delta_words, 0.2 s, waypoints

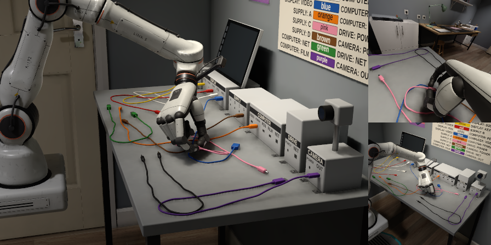R 35 507 1313, 35 91 -24, -59 1 -81, 0, tips 25 57 154, 28 84 155, 9 64 89, -15 61 80, -31 59 72. Base. Camera 1327, 0 31 95, 100 1 0

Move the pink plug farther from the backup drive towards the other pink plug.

R left 3 up 4 near 10 ccw 11 open 1t503519489i501482491m500500500r500500500l501500500 B500500500
